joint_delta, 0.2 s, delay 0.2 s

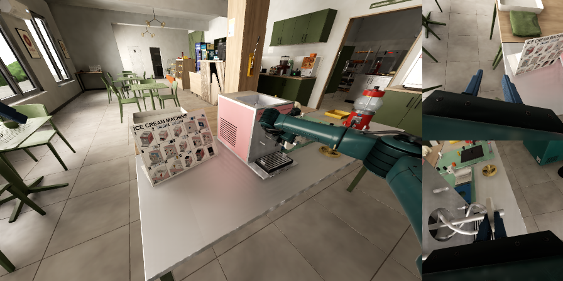R joints 89 49 -90 78 -140 100 100, 582 -477 214, 21 -75 -63, -96 -26 0, 9. L joints 147 68 -120 100 -86 76 30, 511 380 412, 64 0 -77, 0 -100 0, 43. Torso joints 378. Base. Camera 118 -19 531, 85 -18 -50, -20 -98 0

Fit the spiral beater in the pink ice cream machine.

R494424505383489456489492 L501501500501500500500500 B500500500
